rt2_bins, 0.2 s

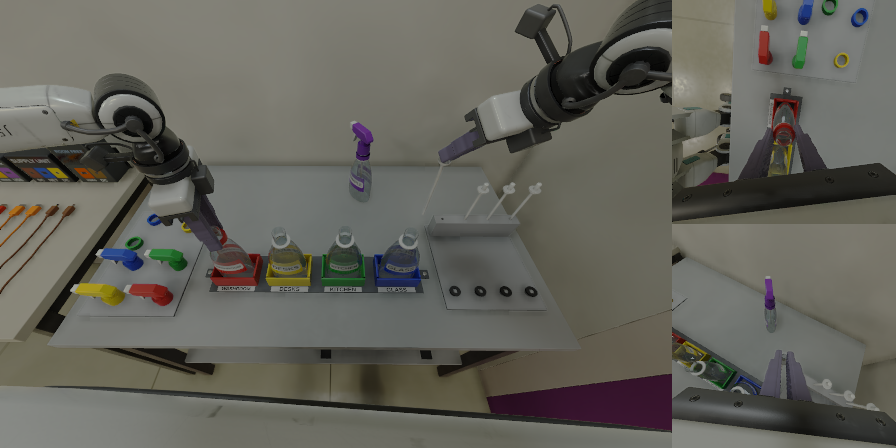R 546 -187 1040, 52 24 -82, 42 -91 0, 9. L 416 265 919, 0 1 -100, 95 32 0, 38. Base. Head 3 52. Camera 145 4 1322, 61 4 -79, 6 -100 0

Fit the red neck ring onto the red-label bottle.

0 117 164 138 128 128 143 241 128 128 128 128 128 128 143 128 128 128 128 128
